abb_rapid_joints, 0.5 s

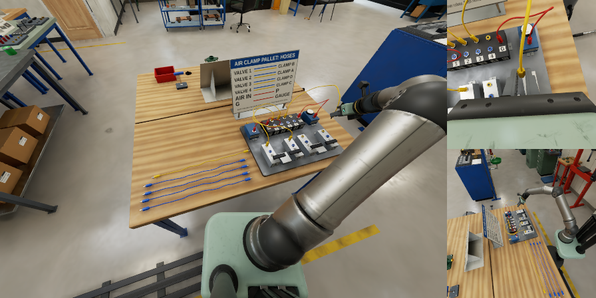R joints 51 39 7 81 35 44 -78, 579 -411 200, 56 9 -82, 17 -99 0, 13. Torso joints 592. Base. Head 0 55. Camera 5 150 713, 58 0 -82, 0 -100 0
MoveAbsJ [50.9,39.3,7.3,81.4,34.6,44.2,-77.8], vmax, fine, tool0;
g_MoveTo 13.3;
Set_torso [592.0];
Set_base [0.0,0.0,0.0];
Set_head [0.1,54.9];

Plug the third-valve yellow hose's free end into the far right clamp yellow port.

MoveAbsJ [61.6,51.5,18.2,79.3,42.6,41.1,-99.6], vmax, fine, tool0;
g_MoveTo 0.4;
Set_base [0.0,0.1,0.0];
